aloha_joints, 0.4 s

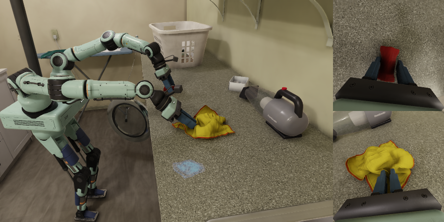R joints 33 67 63 48 87 -36 22, 723 -343 937, 78 -5 -63, -7 -100 0, 14. L joints 0 61 38 56 115 -58 28, 630 29 935, 41 -9 -91, -21 -98 0, 45. Torso joints 337. Camera 684 -1042 1365, -7 88 -47, 100 6 -4
[0.007, 1.068, 0.667, 0.972, 2.000, -1.014, 0.481, 0.48, 0.583, 1.177, 1.099, 0.842, 1.521, -0.636, 0.383, 0.14, 0.337]

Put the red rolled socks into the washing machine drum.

[0.001, 1.044, 0.675, 0.978, 2.007, -1.032, 0.481, 0.29, 0.413, 1.262, 1.100, 0.613, 1.541, -0.670, 0.299, 0.00, 0.337]
